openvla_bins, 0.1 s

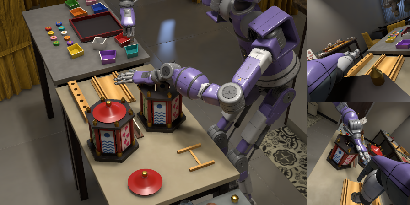R -103 -301 2094, 2 79 61, 7 61 -79, 19, tips 15 23 124, 15 71 126, 7 43 74, -10 40 66. L -69 -64 1998, -22 55 80, 95 31 5, 29, tips 56 -104 74, 27 -143 97, 4 -153 102, -17 -144 98. Base. Camera 1270, -2 -79 -61

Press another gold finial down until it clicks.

128 128 128 128 128 128 50 128 128 128 128 128 128 128 128 128 128 128 128 128 133 131 128 128 128 78 128 128 128 128 128 128 128 128 128 128 128 128 128 128 128
